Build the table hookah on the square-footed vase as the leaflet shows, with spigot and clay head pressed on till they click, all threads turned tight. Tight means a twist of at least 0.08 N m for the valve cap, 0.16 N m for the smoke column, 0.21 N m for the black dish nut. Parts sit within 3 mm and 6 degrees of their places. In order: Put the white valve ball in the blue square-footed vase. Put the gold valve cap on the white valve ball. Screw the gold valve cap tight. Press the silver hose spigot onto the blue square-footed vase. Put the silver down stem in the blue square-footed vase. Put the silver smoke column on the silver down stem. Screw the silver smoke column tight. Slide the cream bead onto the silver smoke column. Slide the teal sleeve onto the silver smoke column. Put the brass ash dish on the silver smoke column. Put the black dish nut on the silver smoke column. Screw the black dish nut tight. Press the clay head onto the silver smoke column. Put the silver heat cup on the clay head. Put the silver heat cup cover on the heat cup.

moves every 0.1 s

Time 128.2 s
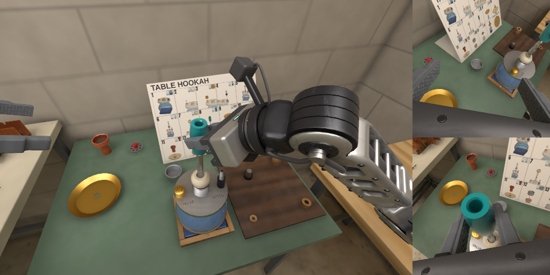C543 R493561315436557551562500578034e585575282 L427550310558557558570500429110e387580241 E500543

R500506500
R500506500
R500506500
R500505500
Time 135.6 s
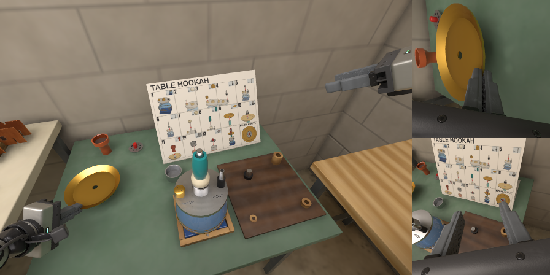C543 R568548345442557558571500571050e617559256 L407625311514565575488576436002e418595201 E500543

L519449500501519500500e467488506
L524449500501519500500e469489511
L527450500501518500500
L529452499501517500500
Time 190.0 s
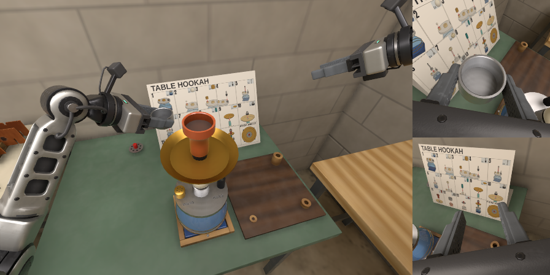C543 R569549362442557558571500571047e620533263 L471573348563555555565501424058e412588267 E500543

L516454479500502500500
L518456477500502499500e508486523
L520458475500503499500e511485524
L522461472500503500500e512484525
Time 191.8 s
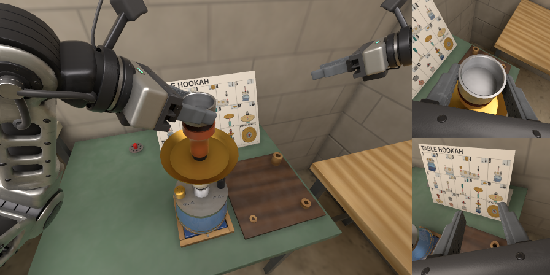C543 R569549362442557558571500571047e620533262 L496544314569555546555500417058e421576286 E500543

L500506500
L500506500
L500505500
L500504500
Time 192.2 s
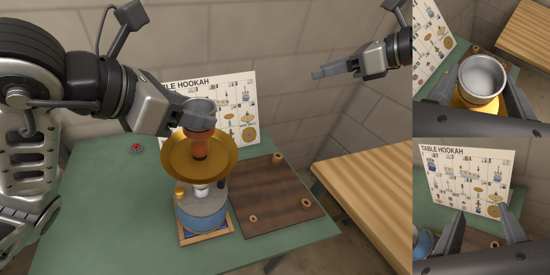C543 R569549362442557558571500571047e620533262 L496547314569555546555500417058e420577284 E500543

hold
hold
L500501500500500500515
hold
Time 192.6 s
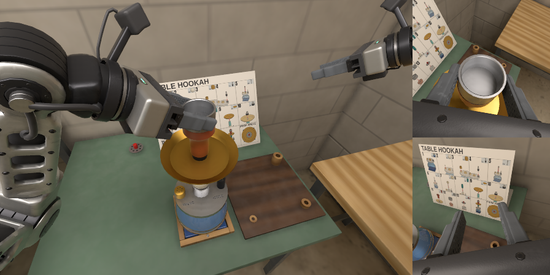C543 R569549362442557558571500571047e620533263 L496547314569555546555500417059e420578284 E500543

hold
hold
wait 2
L498488501
L495476503e496478517
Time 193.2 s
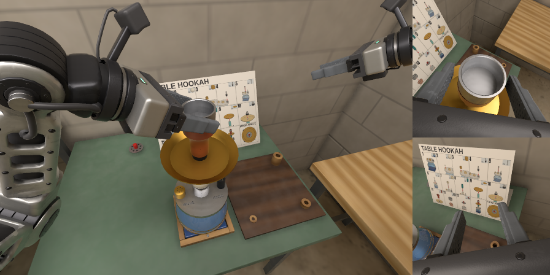C543 R569549362442557558571500571047e620533263 L496546314569555546555500417073e420577285 E500543

L484472509e483473514
L471477515
L460492521500497500500
L455509525500493499468
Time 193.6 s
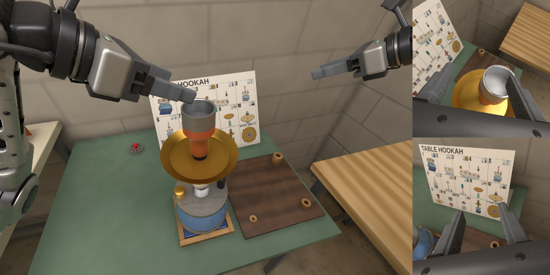C543 R569549362442557558571500571047e620533263 L485537320568555547557500418073e411569287 E500543

L455521526501491499500
L457527525501490500500
L460531524501490500500e483521464
L462534523501491500500e488521464
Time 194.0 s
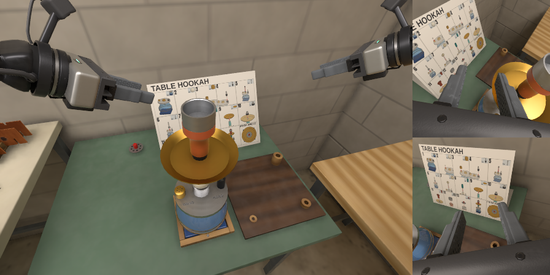C543 R569549362442557558571500571047e620533263 L466548331562554557568500426041e401577272 E500543

L463536522501491500500e491519465
L464538523501491500500
L466539522500492500500
L468540522500493500500
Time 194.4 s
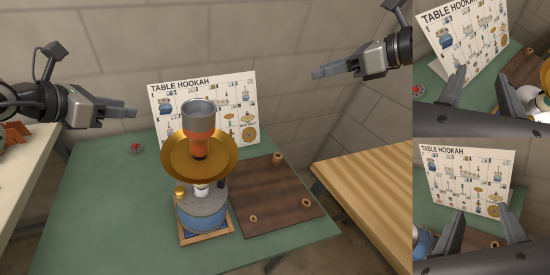C543 R569549362442557558571500571047e620533263 L451564341555553564576500435041e397584258 E500543

L469541522501492500500
L470541523501492499500
L472542522501493499500
L473543523501492500500e510511491
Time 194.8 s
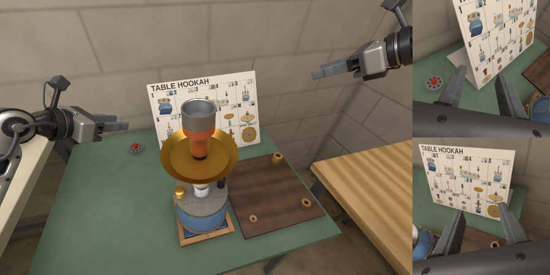C543 R569549362442557558571500571047e620533263 L438582350548552571582500443041e398588250 E500543

L475544523500492500500e512511496
L477545524500492500500e512509500
L479545524501492500500e513507503
L482545525501492500500e515507507
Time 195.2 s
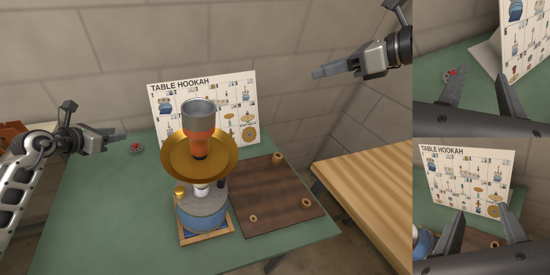C543 R569549362442557558571500571047e620533263 L429599359541552575588500452041e404592249 E500543

L485545526501492500500e517506512
L489544527500492499500
L493538525500492499500
L497532523501493500500
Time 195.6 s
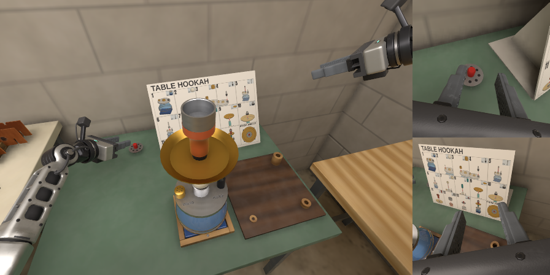C543 R569549362442557558571500571047e620533263 L422620371531551580593500464041e411594255 E500543

L501525519501494500500
L503518515501495500500
L503509509500497500500
L501502503
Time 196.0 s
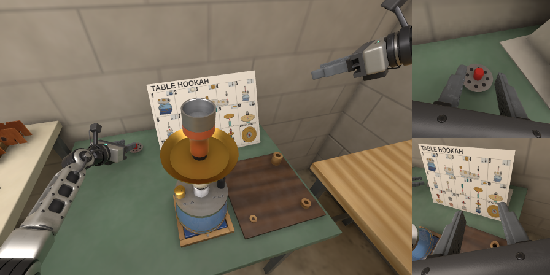C543 R569549362442557558571500571047e620533263 L423628378526550583595500470041e416594261 E500543

hold
hold
L502508507
L504516513
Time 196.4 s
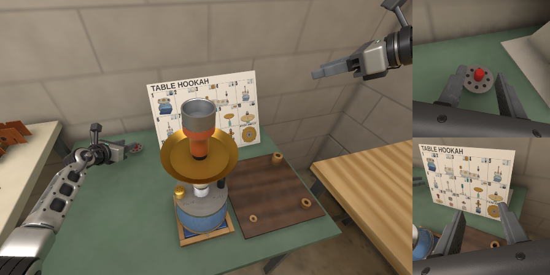C543 R569549362442557558571500571047e620533263 L423629379525550583596500470041e416593262 E500543

L505518514
L504515512
L503512510
L502508507
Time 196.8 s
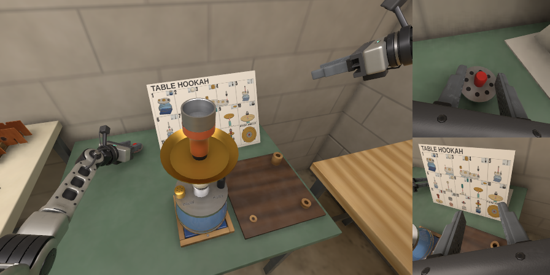C543 R569549362442557558571500571047e620533263 L425636384526550583595500470041e420590270 E500543

L501504503
hold
hold
L500500500500500500460
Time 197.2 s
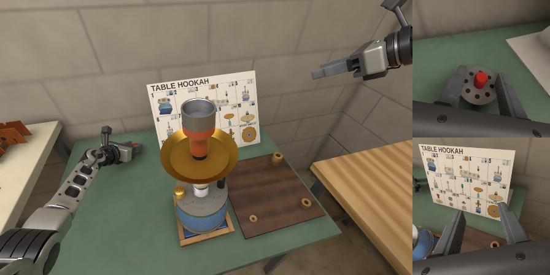C543 R569549362442557558571500571047e620533263 L425637385526550583595500470041e421590271 E500543

hold
hold
hold
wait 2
L501489499500502500500
